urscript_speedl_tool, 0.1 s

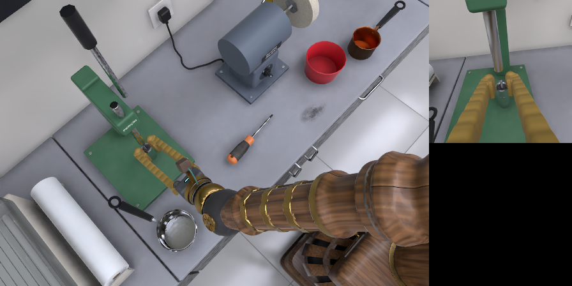R -223 849 292, -65 47 59, 67 0 74, 22. Camera 968, -5 94 34, 100 5 0

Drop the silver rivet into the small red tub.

speedl(in_tool([0.014, 0.007, 0.034, 0.00, 0.00, 0.00]), a=5)
rq_move(214)
